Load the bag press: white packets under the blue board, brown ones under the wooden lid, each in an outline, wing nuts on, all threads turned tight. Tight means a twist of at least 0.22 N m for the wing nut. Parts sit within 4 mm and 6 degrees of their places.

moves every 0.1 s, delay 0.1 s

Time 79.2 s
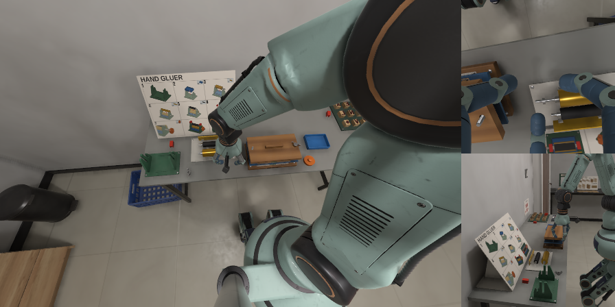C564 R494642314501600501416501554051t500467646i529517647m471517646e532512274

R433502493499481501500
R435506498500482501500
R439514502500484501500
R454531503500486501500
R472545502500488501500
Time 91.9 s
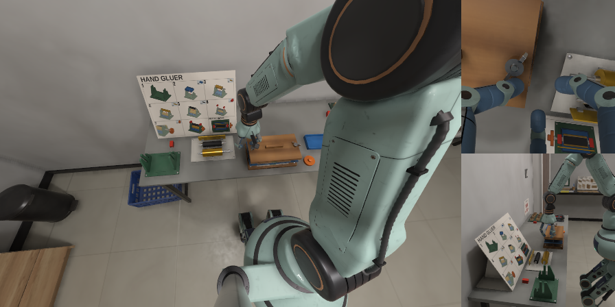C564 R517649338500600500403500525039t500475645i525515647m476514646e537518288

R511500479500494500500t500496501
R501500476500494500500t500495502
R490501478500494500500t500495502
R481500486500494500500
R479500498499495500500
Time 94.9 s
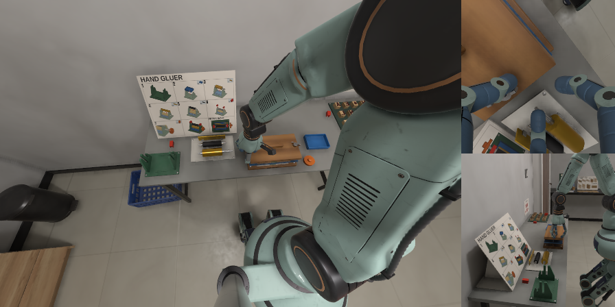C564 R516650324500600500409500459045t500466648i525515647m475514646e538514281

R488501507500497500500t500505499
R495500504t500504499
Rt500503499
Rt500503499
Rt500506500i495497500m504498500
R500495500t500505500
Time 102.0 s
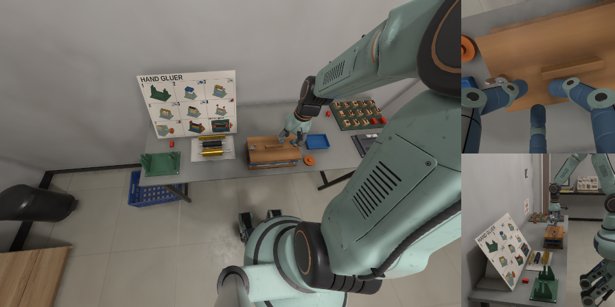C564 R562641337499600500415499553026t500479647i518511646m482510646e554513280

R519512503500479499500
R509509501500489499500
hold
hold
hold
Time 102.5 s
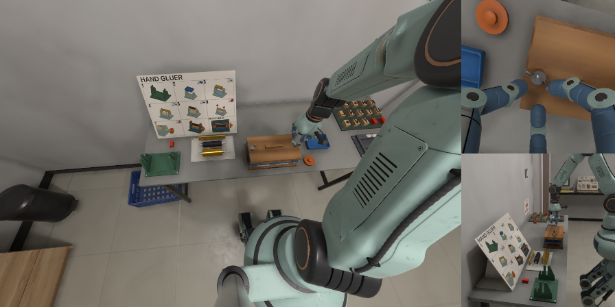C564 R571644339500600500402500520026t500479647i518511646m482510646e557515284

R498508500500496500500
R497515501
R500513502500516500500
R503507503500539500500
R505503502500549500500
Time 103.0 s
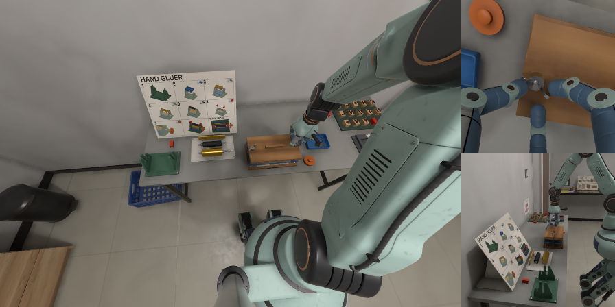C564 R571649339500600500404500527026t500479647i518511646m482510646e558517287

R505501500500551500500
R505501498500550500500i497500500
R504501497500550500500i496500500
R504501496500551500500
R503501496500547499500i495500499
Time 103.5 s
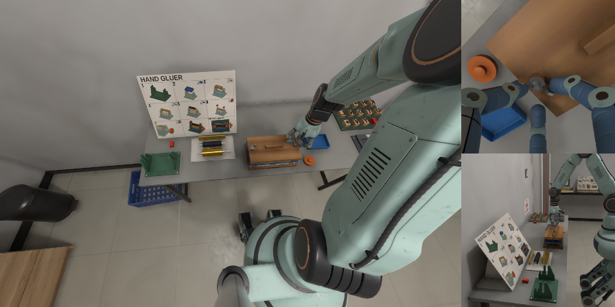C564 R574649339500600500465500594027t500479646i521510647m482510646e559518288

R501500497500529499500
Ri494500498
hold
Ri493500498
R499500499500504500500t500498501
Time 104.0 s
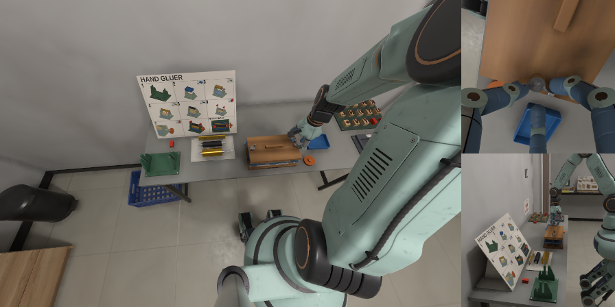C564 R575650338500600500510500600026t500480646i521511647m482510646e559517288

R500501497500523500500i492500498
R500501495500543500500
R498500494500552500500t500497501i489500497
R499500494500550500500t500496501i490499497
R498500497501531500500
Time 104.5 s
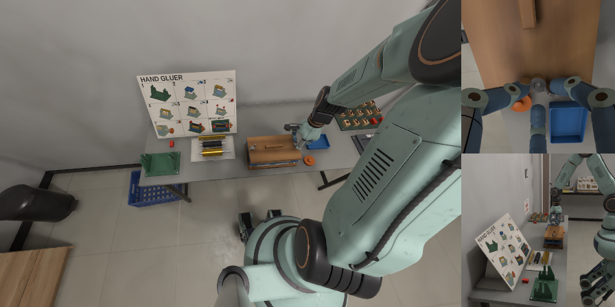C564 R575650336500600500559500581026t500481646i521511648m482510646e559517287

R497500501500512500500t500494502i484499496
Ri479501495
Rt500492503i477501494
R496500503500499501500t500488503i478503494m497502501
R496500505500484501500t500486503i476503493m497502500
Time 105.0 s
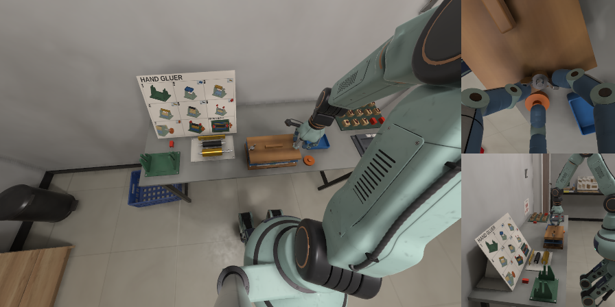C564 R575650335500600500577500563029t500483645i529508648m482510646e559516286

R496500507500468500500t500485503i476503492
R495499506500459500500t500485503i478502493
R495496504500458500500i482502493
R497489502500465500500t500490501
R500483502500475500500t500501499i492502496
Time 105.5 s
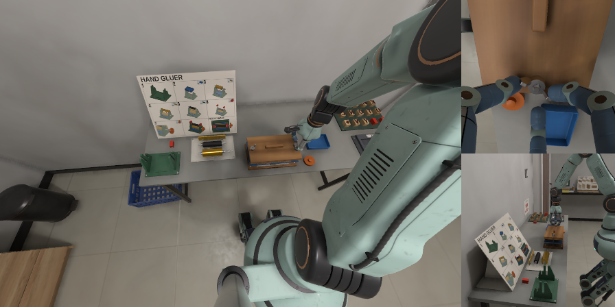C564 R574649337500600500530500596032t500469648i511513644m480512646e559517287

R501477501500487500500t500508498i504499501
R500471501t500509499i513499505
R500461500i515499506
R500452500t500503500i512499504
R500451500
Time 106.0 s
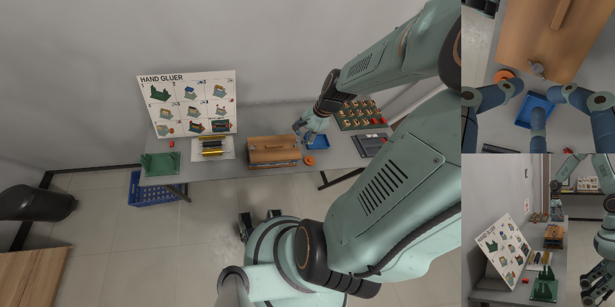C564 R574634338500600501506499600029t500475647i514512645m479512646e556511276

R500456500
R500467500
R500478500
R500489500
hold
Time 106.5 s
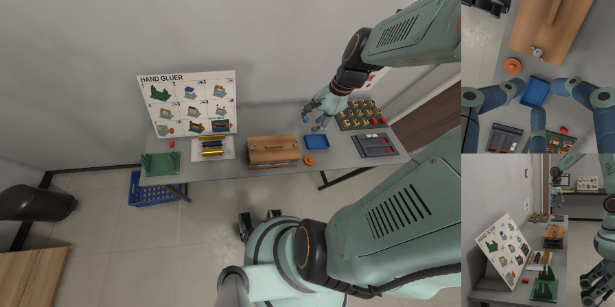C564 R574613338500600501506499600032t500476647i521512646m479512646e553507265

hold
hold
hold
hold
hold
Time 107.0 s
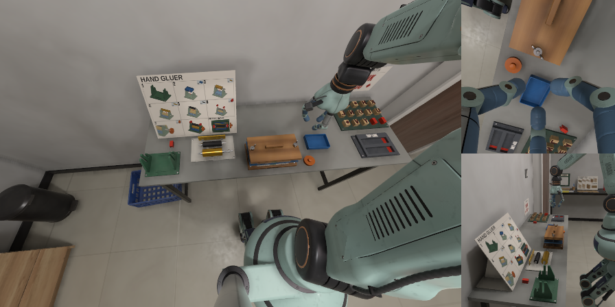C564 R574612338500600500506500600032t500476647i521512646m479512646e553507264

hold
hold
hold
hold
hold
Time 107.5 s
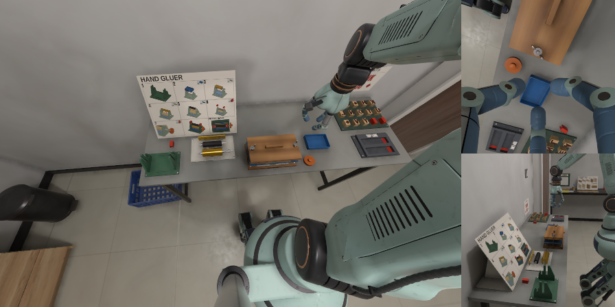C564 R574612338500600500506500600032t500476647i521512646m479512646e553507264

done
